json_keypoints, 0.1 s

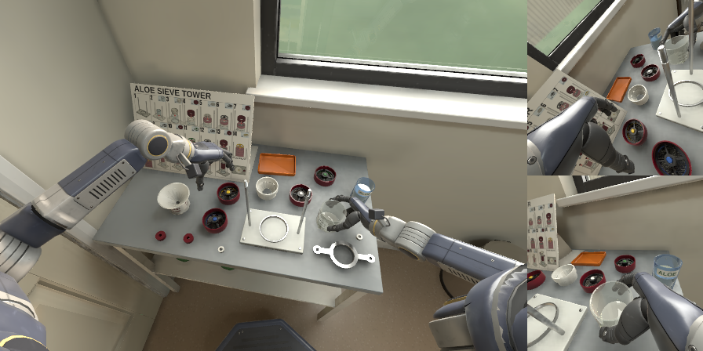R 435 -245 43, 18 68 -71, 97 -26 -1, 69, tips 15 6 124, 24 89 125, 6 90 125, -10 43 56, -22 42 51. L 536 94 153, 0 -1 -100, -64 77 0, 92, tips 15 7 124, 24 -100 125, 6 -100 125, -10 -41 66, -21 -39 59. Base. Head -5 52. Camera 108 -7 683, 62 -5 -78, -9 -100 0
{"right": {"points": [413.7, -326.0, 128.9, 392.0, -233.1, 43.6, 478.0, -256.1, 43.1], "thumb": [15.3, 5.6, 124.5], "index": [23.8, 89.0, 125.3], "middle": [6.5, 90.2, 125.5], "ring": [-10.1, 42.6, 55.6], "little": [-22.0, 42.2, 50.6]}, "left": {"points": [535.9, 94.9, 273.1, 499.5, 137.0, 152.8, 571.8, 51.0, 153.3], "thumb": [15.3, 7.1, 124.3], "index": [24.1, -100.4, 125.1], "middle": [6.4, -100.3, 125.0], "ring": [-10.3, -40.5, 66.2], "little": [-21.3, -39.4, 59.2]}, "base": [0.0, 0.0, 0.000], "head": [-0.089, 0.900]}

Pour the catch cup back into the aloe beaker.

{"right": {"points": [413.7, -326.2, 129.1, 391.7, -233.2, 43.9, 478.2, -256.3, 43.3], "thumb": [15.3, 4.6, 124.5], "index": [23.8, 91.0, 125.3], "middle": [6.5, 92.2, 125.5], "ring": [-10.5, 42.0, 55.9], "little": [-21.6, 42.2, 50.6]}, "left": {"points": [535.9, 94.8, 273.1, 499.6, 136.8, 152.8, 571.8, 50.9, 153.4], "thumb": [15.4, 7.0, 124.3], "index": [24.0, -101.0, 125.1], "middle": [6.4, -100.5, 125.0], "ring": [-10.3, -40.6, 66.4], "little": [-21.5, -39.4, 58.5]}, "base": [-0.1, 0.1, 0.000]}
